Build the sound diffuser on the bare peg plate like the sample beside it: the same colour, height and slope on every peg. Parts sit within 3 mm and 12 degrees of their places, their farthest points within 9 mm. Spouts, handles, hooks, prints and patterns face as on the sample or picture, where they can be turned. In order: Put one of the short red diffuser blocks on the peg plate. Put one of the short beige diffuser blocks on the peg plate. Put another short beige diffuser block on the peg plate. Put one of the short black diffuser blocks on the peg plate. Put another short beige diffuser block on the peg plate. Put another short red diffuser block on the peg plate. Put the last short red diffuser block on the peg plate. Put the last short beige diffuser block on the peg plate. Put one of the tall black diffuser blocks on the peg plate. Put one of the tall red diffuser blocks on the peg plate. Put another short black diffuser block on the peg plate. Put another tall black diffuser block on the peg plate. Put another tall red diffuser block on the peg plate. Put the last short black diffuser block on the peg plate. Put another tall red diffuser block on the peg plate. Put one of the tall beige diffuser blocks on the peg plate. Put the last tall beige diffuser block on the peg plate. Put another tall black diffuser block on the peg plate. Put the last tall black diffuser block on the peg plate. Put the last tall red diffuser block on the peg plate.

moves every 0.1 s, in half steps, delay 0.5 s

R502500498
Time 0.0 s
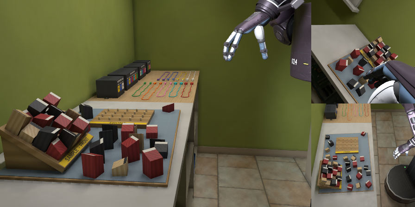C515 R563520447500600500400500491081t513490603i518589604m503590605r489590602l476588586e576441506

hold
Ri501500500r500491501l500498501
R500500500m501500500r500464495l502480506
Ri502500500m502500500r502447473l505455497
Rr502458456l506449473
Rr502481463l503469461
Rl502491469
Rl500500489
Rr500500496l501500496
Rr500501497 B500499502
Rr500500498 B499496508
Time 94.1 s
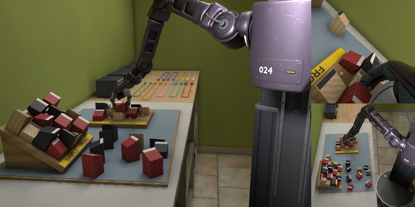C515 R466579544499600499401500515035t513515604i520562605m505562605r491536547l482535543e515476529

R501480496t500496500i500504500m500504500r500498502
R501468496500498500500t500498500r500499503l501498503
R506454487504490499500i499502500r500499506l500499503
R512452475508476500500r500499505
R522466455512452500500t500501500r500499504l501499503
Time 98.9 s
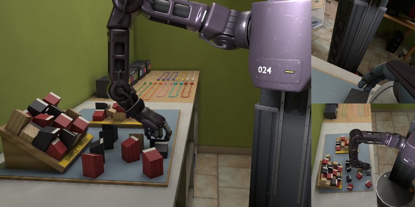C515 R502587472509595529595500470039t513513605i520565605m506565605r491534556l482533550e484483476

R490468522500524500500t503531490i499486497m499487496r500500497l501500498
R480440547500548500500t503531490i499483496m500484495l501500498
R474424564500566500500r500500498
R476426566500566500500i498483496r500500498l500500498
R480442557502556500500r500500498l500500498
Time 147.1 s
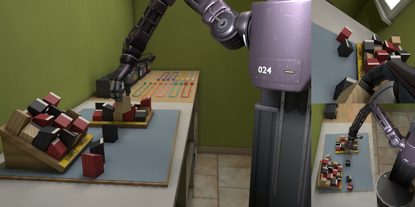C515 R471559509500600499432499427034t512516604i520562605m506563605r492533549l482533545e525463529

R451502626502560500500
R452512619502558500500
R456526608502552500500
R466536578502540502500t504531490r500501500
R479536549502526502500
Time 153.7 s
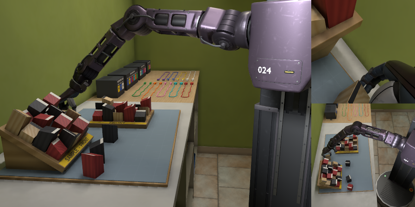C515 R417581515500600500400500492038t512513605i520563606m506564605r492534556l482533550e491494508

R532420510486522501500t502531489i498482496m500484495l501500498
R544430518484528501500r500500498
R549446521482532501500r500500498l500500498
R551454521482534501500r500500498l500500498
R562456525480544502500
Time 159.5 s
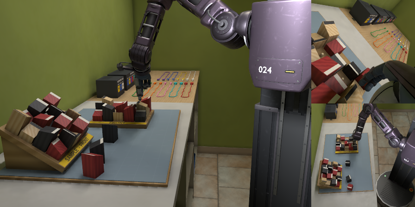C515 R485565532503600501483500598051t512507604i520571606m505571605r492533554l482533549e518464525

R477502411509410494500
R476502409509408496500e481506487
R477500411510408498500e481504487
R477500413510408500500e483504487
R477500413509408502500e484508491
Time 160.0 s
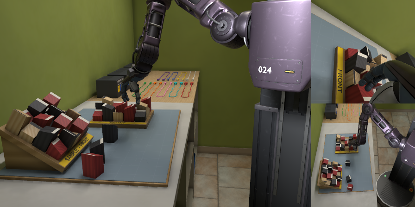C515 R478565510506599511414500552051t512507604i520571606m505571605r492533555l482533550e515465523

R477500413509408502500
R477500415509408504500
R477500415507410507500
R477500415505408507500
R478500417505408507500
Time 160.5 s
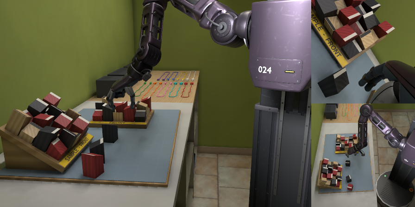C515 R472565491497598521401500484051t512507604i520571606m505571605r492533555l482533550e510466520

R478500417504408509500
R476502417502410510500
R477510423502416508500
R479522433502424508500
R485530452499448506500
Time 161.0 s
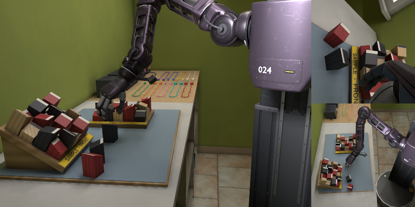C515 R465565468474595516447500415051t512508604i520571606m505571605r492533555l482533550e505469517

R490532471499468504500
R498520488
R501508496
hold
hold
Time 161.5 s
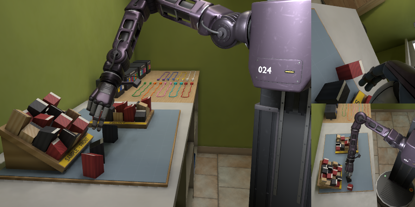C515 R460568451463593498508501400051t512508604i520571606m505571605r492533555l482533550e497479512

hold
R504510499498500498500
R506522499
R504534499
R502538500t500505500i500497499m500495500
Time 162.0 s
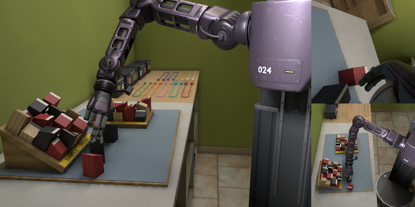C515 R459572449463593494516501401051t512508604i520571606m505571605r492533555l482533550e496483512

R502534500
R502522500t500505500i500495500m500495500
R502510498t500504500i500495500m500495500
R502506498t500504500i500495500m500495500
Rt500504500i500495500m500495500
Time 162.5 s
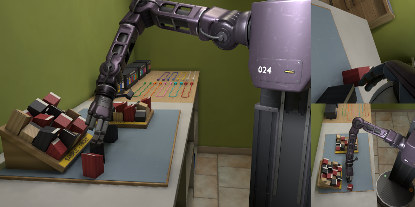C515 R459578449463593493516499401049t513508605i520570606m505570605r492533555l482533550e494489513

R500500502t500499500i500496500m500501500
R503488514t501511499m500496499r500501499l500500499
R503474528500502500500t502523495i499491498m500490497r500500498l500500498
R505462538t503533490i499486497m500485495r500500497l501500498
R507458546500504500500t503530490i499485496l501500498
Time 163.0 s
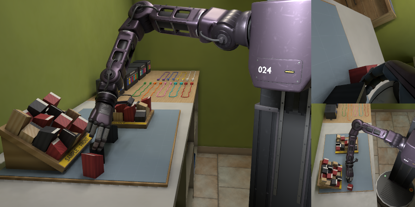C515 R459581449463593493516499401038t512513605i520563605m505563605r492533555l482533550e494492513

R508456549t503531490i498483496m499483495r500500498l501500498
R506454554500504500500r500500498l500500498
R506442572502506500500r500500498l500500498
R508430594502508500500e572446547
R511432608500508500500t502532489m500484494r500500498l500501498
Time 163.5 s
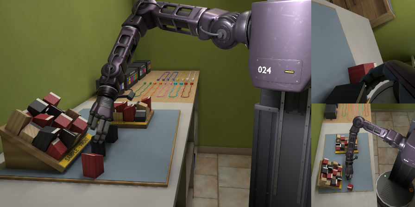C515 R460575456463593494515499401034t513516604i520563605m506563605r492534553l483533548e499486518

R513448611500508500500
R511470610502508500500
R509486610502508500500r500501499l500501499
R509498608502508500500
R509500610502510500500
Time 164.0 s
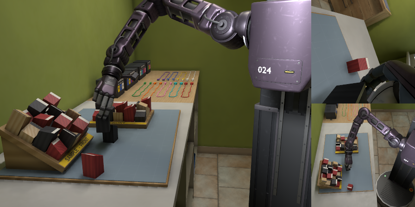C515 R462561475463593495510499401034t513515605i519562605m504562605r492533550l482533545e513475528

R509500610502510500500r500501499l500501499
R511500608500508500500
R511500608500508500500
R511500608502508500500
R509500608502510500500t501531489r499501499
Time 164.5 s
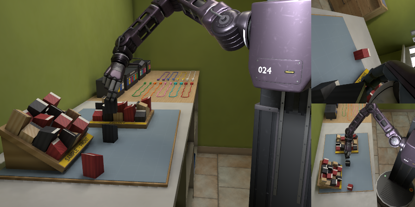C515 R464557503463593498503499400034t513516605i519562605m505562605r492534548l482535544e527473536

R508498606502510500500
R509500608502508500500
R510500606502508500500
R508500604502508500500
R509502600502508500500
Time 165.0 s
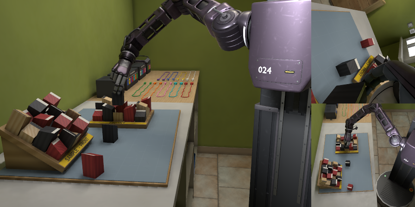C515 R467557533463593501495499400034t513515605i519562605m505562605r492536547l482535543e534477540

R508518582502506500500
R505536560502506500500
R502542530
R500536510
R500520500
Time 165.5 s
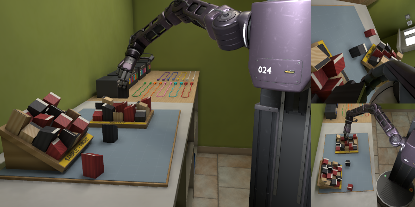C515 R470558557463593503489499401034t512515604i519562605m505562605r491536547l482535543e532486543

hold
hold
hold
hold
R501498494
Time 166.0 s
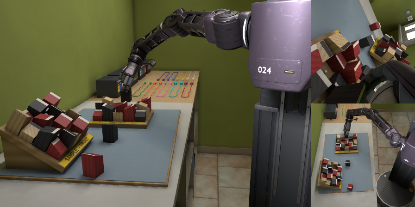C515 R470566566463593505486499401034t512515604i519562605m505562605r491536547l482535543e529497543

hold
R503498493
hold
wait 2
R501510496498500498500
R502522498
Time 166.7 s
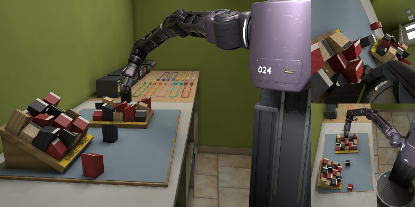C515 R470566565463593505486500401034t512515604i519562605m505562605r491536547l482535543e529497543

R499530496
R501528494
R501526494
R501524494500502500500
R501522494500508500500e511526506
R501522494500512500500
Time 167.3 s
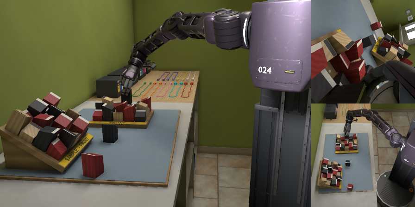C515 R470570565464593504486499401034t512515604i519562605m505562605r491536547l482535543e528501543

R503524495500510500500
R501526496
R497520496t507532490i499485496
hold
hold
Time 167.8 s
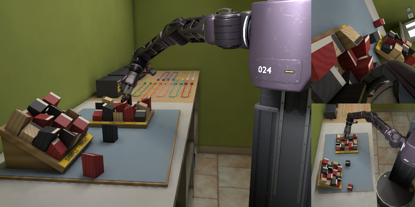C515 R470575565463593505482498402034t510515604i519561605m505562605r491536547l482535543e529505544

R499508496t505525494i499489498m500488497
R501504496t501509499i500496499m500496499
R501502496t500499500i500501500m500501500
R501500496t500497500i500503500m500503500
R501498496t500496499i500505500m500505500
R501492496t503492500i500511500m500510500r500499503l500498502
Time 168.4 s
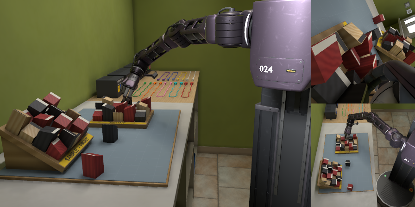C515 R471577565463593505480498402034t509515604i519561605m505561605r491536547l482535543e529507544

R501480496502500500500t504495500i501508500m500506500l500499502
R501466496t503498500i501504500r500499506l501498505
R503454493502502500500t502501500r500499503l501499502
R501450485502508498500r500500502l501498503
R497464462501522496500r500500502e530442506
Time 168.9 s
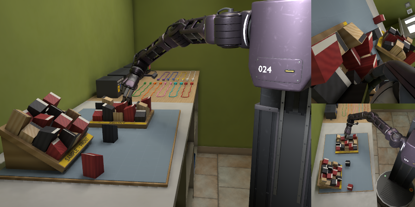C515 R471578565464593506480498402043t508510604i519565605m505566605r491536547l482535543e530506544

R492482438498534492500m501500500l500500501
R491492424497542493500l500500501
R492496426494542491500r500500502
R493498430495540493500l500500501
R492500426494542491500
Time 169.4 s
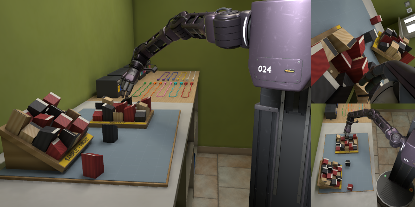C515 R471569563465593508477500403052t512507604i520571605m505571605r491534552l482532548e534495545

R488498405492556489500l500501501
R483498379488572488500
R482498365486580489500
R484500365484582491500
R484500367482582493500
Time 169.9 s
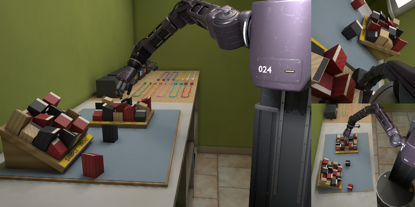C515 R469568545477596516442500418052t512507604i520571605m506571605r491534555l482532549e538482544

R487500368483582495500
R488502374483578497500
R489508388484570499500
R492516416488554500500
R495522444492536502500
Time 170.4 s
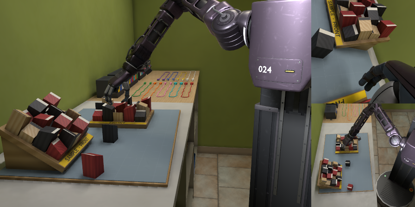C515 R465568518495599513407500464052t512507604i520571605m506571605r491534555l482533550e528474537

R497516474
R500508490500506502500
hold
R502500500
hold
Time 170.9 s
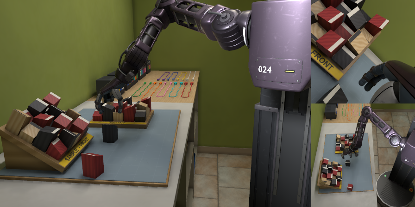C515 R462570491501600500402501520052t512507604i520571605m506571605r491534555l482533550e514487533

hold
hold
R500500502
hold
hold
hold
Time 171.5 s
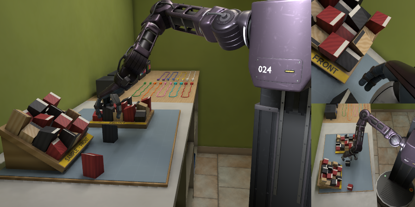C515 R462571489500600500403500525052t512507604i520571605m506571605r491534555l482533550e512489532

R502510498
R502524498
R502536498
R502538498t500507500i500494500m500495500
R502532498
R502522498i500495500m500495500
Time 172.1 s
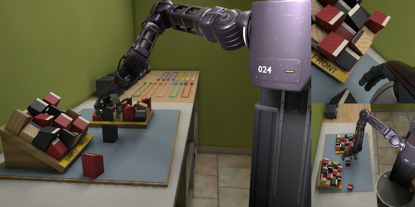C515 R462573490500600500403500525052t512507604i520571605m506571605r491534555l482533550e512489532

R502512498t500504500i500495500m500495500
R500506500t500504500i500495500m500495500
R500502500t500499500m500495500
R502500500t501511499i499496500m499496499r500500499l501500499
R503488506500504500500t502523495i499492498m499492497r500500497l501500498
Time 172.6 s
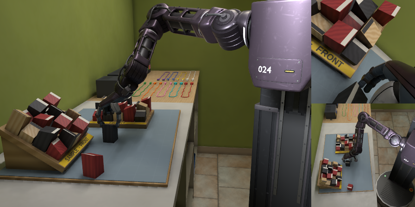C515 R462580489500600500403500525040t512513604i520566605m506566605r491534555l482533550e509493531

R505472515500510500500t503533490i499487497m499488496
R510448541500528500500l501500498
R518430564500544500500t503531490i498483496m500484495r500500498l500500498
R525420587500558500500t503530490r500500498
R527418599500566500500r500500498l500500498
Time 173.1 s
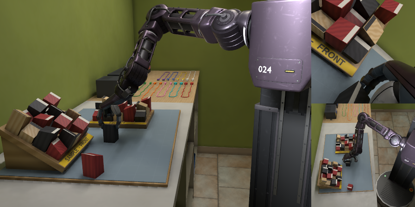C515 R462580490500600500403500525036t512515604i520563605m505563605r491534554l482533549e509493531

R528424605500570500500
R526434605502570498500t503531490i499484496m499485495r500500498l500501498e554442506
R526456605502570498500e536448495
R526476605502570500500e520460490
R526492603502570500500r500501498l500501499e506468487
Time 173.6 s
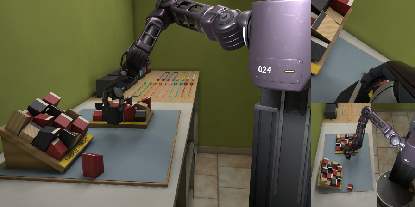C515 R467564506500600499419500559034t512516604i520562605m506563605r492534551l482533546e521481536

R526498603502570500500e498480488
R526504601502568500500
R524510591500562500500
R520518570500548500500
R513520544502532500500
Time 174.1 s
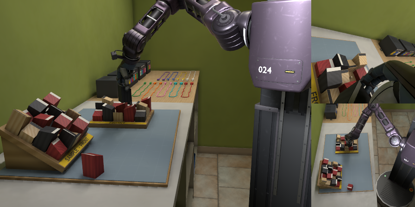C515 R473555532500600499466501594034t512516604i520562605m505563605r492534549l482534544e530470536

R506514519
R503504504502504500500
hold
hold
hold
